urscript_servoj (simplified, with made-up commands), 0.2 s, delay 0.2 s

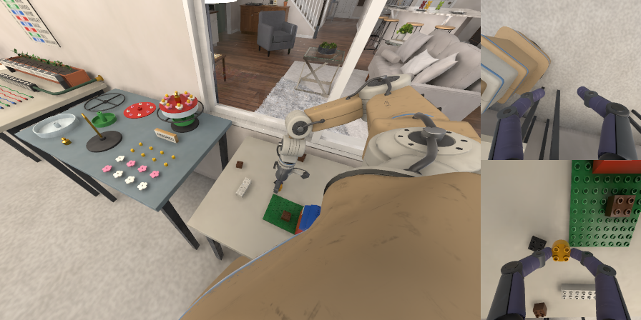R joints 75 76 -105 119 -64 -18 21, 247 -426 55, 1 0 -100, -32 95 0, 25, tips 0 -21 145, 0 21 146. L joints 100 59 -114 130 -74 -8 23, 277 342 133, 0 0 -100, 73 68 0, 51, tips 0 34 146, 0 -33 146. Torso joints 491. Base. Head -42 48. Camera 79 -53 639, 49 -45 -75, -67 -74 0
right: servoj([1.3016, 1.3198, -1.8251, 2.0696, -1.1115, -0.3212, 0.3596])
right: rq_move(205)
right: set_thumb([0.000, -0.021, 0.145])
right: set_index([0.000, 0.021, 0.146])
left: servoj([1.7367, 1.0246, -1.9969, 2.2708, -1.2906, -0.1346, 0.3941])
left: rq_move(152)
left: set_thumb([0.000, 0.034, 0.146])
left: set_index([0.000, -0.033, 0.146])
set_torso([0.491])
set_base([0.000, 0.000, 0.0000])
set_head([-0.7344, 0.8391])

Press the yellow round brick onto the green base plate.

right: servoj([1.2131, 1.3794, -1.8572, 2.2669, -1.0691, -0.4622, 0.4136])
right: rq_move(236)
right: set_thumb([0.000, 0.007, 0.131])
right: set_index([0.000, -0.021, 0.122])
left: servoj([1.7364, 1.0237, -1.9968, 2.2693, -1.2904, -0.1344, 0.3935])
left: rq_move(150)
left: set_thumb([0.000, 0.034, 0.145])
set_base([0.000, 0.000, 0.0004])
